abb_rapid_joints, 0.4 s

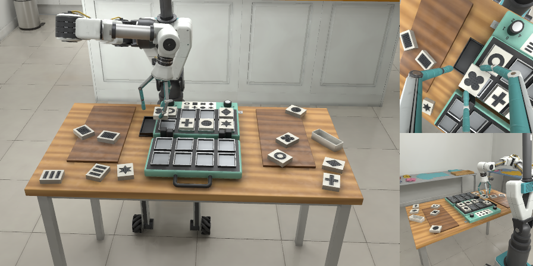R joints 125 22 -93 124 112 -95 9, 459 -12 106, 1 -21 -98, -3 98 -21, 79, tips 0 -45 200, 40 23 200, -40 23 199. Torso joints 198. Base. Camera 2008 233 976, -85 -4 -53, -5 100 0
MoveAbsJ [124.6,21.5,-93.0,124.2,112.2,-95.1,9.0], vmax, fine, tool0;
g_MoveTo 78.9;
Set_thumb [0.0,-45.3,199.7];
Set_index [40.4,22.6,199.7];
Set_middle [-40.1,22.6,199.1];
Set_torso [198.1];
Set_base [0.0,0.0,0.0];

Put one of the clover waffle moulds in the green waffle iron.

MoveAbsJ [124.6,6.7,-89.9,117.6,114.7,-93.3,18.1], vmax, fine, tool0;
g_MoveTo 64.0;
Set_thumb [0.0,-45.5,199.8];
Set_index [29.9,20.6,198.2];
Set_middle [-30.9,20.7,197.8];
Set_base [0.0,-0.1,0.0];
